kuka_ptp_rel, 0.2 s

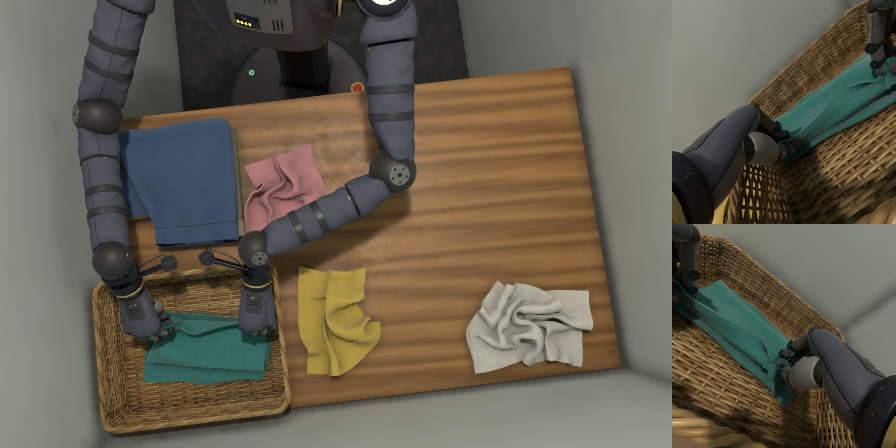R joints 56 20 -41 63 43 -52 7, 752 -141 55, 18 13 -98, 93 30 21, 0, tips 19 49 121, 23 62 127, 4 54 126, -12 48 121, -28 51 109. L joints 66 16 -75 74 16 -65 70, 719 51 55, 30 0 -95, -95 -8 -30, 0, tips 17 -41 125, 22 -54 127, 4 -47 126, -13 -47 121, -28 -49 109. Torso joints 640. Base. Camera 579 216 1169, -9 -1 -100, -15 99 0

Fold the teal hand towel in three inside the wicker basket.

L: GRIP(0.4)
